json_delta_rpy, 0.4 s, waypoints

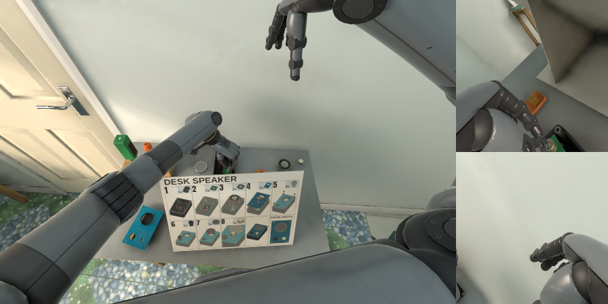R 481 -204 550, 0 0 -100, 100 0 0, 96, tips 17 -13 122, 29 106 123, 6 107 125, -18 107 121. L 530 -100 92, -1 -3 -100, 43 90 -3, 0, tips 24 -41 122, 25 -59 125, 6 -35 77, -12 -33 67. Base. Head -11 54. Camera 122 -15 761, 57 -12 -81, -20 -98 0

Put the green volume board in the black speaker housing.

{"right": {"position": {"x": 0.9, "y": 0.8, "z": 0.2}}, "left": {"position": {"x": 0.2, "y": 1.9, "z": -17.8}, "rotation": {"roll": -5.5, "pitch": 2.6, "yaw": 2.0}, "thumb": {"thumb_x": 1.0, "thumb_y": -7.4, "thumb_z": -2.6}, "index": {"index_x": -1.0, "index_y": 6.6, "index_z": -2.1}, "middle": {"middle_x": 0.0, "middle_y": -0.1, "middle_z": 0.0}, "ring": {"ring_x": -0.4, "ring_y": -0.5, "ring_z": -0.3}}, "base": {"forward": 0.2, "left": 0.0, "turn_left": 0.0}, "head": {"pan": 0.9, "tilt": -0.9}}
